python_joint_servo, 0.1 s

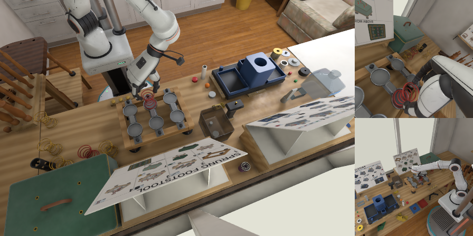R joints -36 22 98 -64 96 96, 552 188 192, -1 -3 -100, 23 -97 2, 36, tips 22 27 176, 22 103 178, 9 64 89, -14 61 79, -31 59 72. Torso joints 515. Base. Camera 1019 174 798, -44 14 -89, 35 94 -2
arm.servo_j([-0.624, 0.380, 1.706, -1.123, 1.673, 1.671])
arm.gripper.move(0.036)
arm.move_thumb(0.022, 0.027, 0.176)
arm.move_index(0.022, 0.103, 0.178)
arm.move_middle(0.009, 0.064, 0.089)
arm.move_ring(-0.014, 0.061, 0.079)
arm.move_little(-0.031, 0.059, 0.072)
torso.move(0.515)
base.move(0.000, 0.000, 0.000)

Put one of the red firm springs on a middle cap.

arm.servo_j([-0.623, 0.379, 1.707, -1.122, 1.673, 1.670])
arm.gripper.move(0.021)
arm.move_thumb(0.022, 0.029, 0.176)
arm.move_index(0.022, 0.101, 0.178)
arm.move_little(-0.030, 0.059, 0.073)
